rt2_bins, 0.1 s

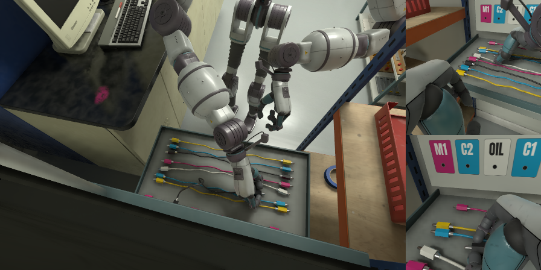R 747 329 804, -13 53 -84, 98 22 -1, 6, tips 24 40 133, 26 78 135, 9 54 93. L 494 240 843, 38 -26 -89, -57 -82 -1, 17, tips 24 -32 133, 25 -84 135, 9 -55 93. Base. Camera 947 270 1539, -38 -28 -88, -48 88 -7

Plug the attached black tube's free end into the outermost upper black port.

0 130 125 127 133 130 134 237 128 125 128 128 128 128 128 129 129 128 128 128 128 128 128 218 128 128 128 128 128 128 128 128 128 128 128 128
